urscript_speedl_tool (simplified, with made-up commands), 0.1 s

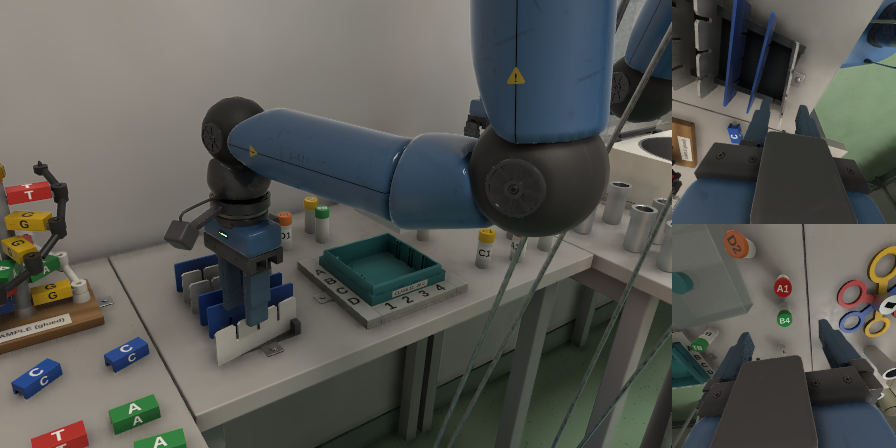R 318 327 1041, 0 100 0, 84 0 55, 94. L -104 377 564, 0 100 -1, 70 0 -72, 38. Base. Camera 452, 1 42 91, 100 -3 0

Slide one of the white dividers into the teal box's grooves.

right: speedl(in_tool([0.000, 0.000, 0.000, 0.00, 0.00, 0.00]), a=5)
right: rq_move(0)
left: speedl(in_tool([-0.004, 0.001, 0.054, 0.00, 0.00, 0.00]), a=5)
left: rq_move(151)
set_base([0.000, 0.000, 0.00])
